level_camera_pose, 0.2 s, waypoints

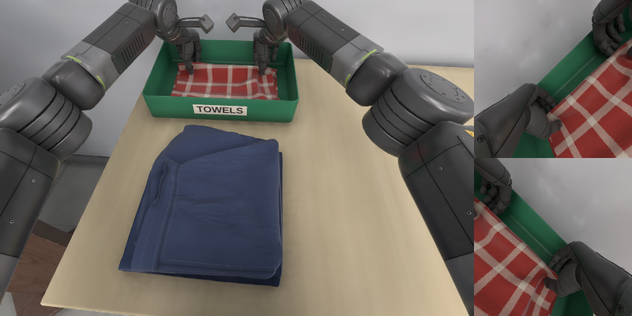R 67 410 596, 0 100 1, -13 -1 99, 21, tips 15 29 124, 21 64 126, 4 64 125, -13 65 122, -28 67 109. L -128 414 604, 0 100 0, -22 0 -97, 22, tips 15 -28 124, 21 -65 125, 4 -65 125, -12 -66 121, -27 -67 110. Base. Head 0 46. Camera 444, 0 83 56, 100 0 0
R517603399500600501487499599021t500500500i500500500m500500500r500500500l500500500 L468603401500600500478500403022t500500500i500500500m500500500r500500500l500500500 B500500500 E500500

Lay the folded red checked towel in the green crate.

R517601399500600501487499599029t500496500i500505500m500505500r500506500l500506500 L468602401500600500478500403029t500504500i500496500m500496500r500496500l500495500
